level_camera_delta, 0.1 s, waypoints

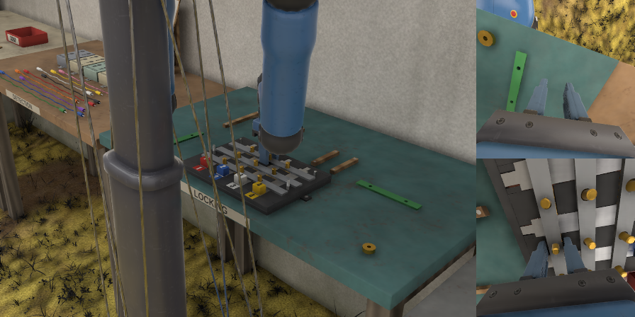R 89 733 1486, 0 100 0, -72 0 -69, 31. L -305 680 1688, 0 100 -1, -78 0 63, 31. Base. Camera 769, 0 44 90, 100 0 0

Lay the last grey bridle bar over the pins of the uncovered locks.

R500480500499501499507 L500499501500501500500 B500499500
